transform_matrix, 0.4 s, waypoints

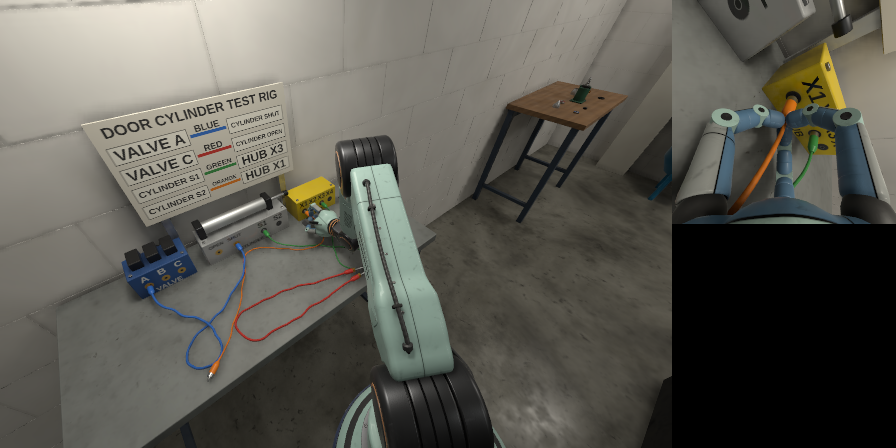R 545 -413 39, 91 -24 -35, -6 -88 47, 2, tips 0 -8 133, 9 6 132, -7 5 133. Base. Camera 19 143 704, 44 -59 -68, -80 -59 0
matrix: 0.419 -0.057 0.906 0.545 0.407 -0.880 -0.243 -0.413 0.812 0.471 -0.346 0.039; gripper: 0.002; thumb: 0.000 -0.008 0.133; index: 0.009 0.006 0.132; middle: -0.007 0.005 0.133
base: 0.000 0.000 0.000

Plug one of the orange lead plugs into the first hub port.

matrix: 0.424 -0.053 0.904 0.553 0.403 -0.883 -0.241 -0.415 0.811 0.467 -0.353 0.042; gripper: 0.000; thumb: 0.000 -0.003 0.130; index: 0.006 0.004 0.130; middle: -0.002 0.002 0.129
